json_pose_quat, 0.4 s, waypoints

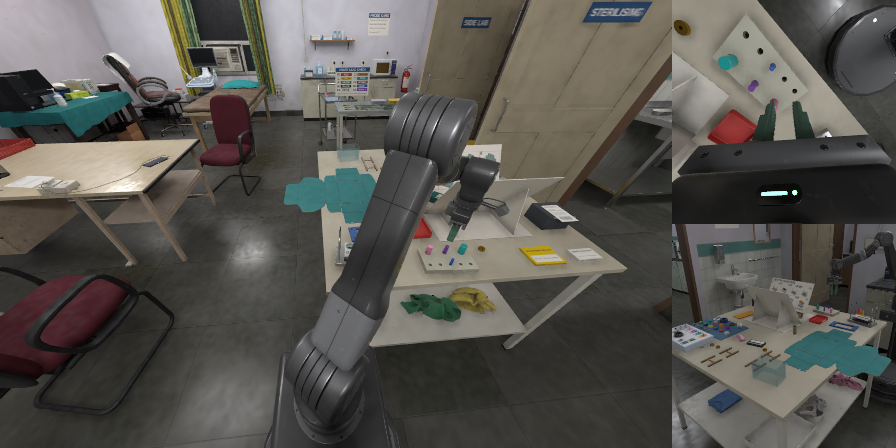R 430 -428 168, 0 0 -100, -78 62 0, 22. Base. Head -4 40. Camera -84 -8 674, 76 -5 -64, -7 -100 0
{"arm": {"position": [0.430, -0.428, 0.168], "rotation": [0.002, -0.433, 0.901, 0.002], "gripper": 0.022}, "base": [0.000, 0.000, 0.000], "head": [-0.070, 0.700]}

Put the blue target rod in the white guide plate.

{"arm": {"position": [0.424, -0.471, 0.110], "rotation": [-0.001, -0.396, 0.918, -0.002]}, "head": [-0.068, 0.699]}
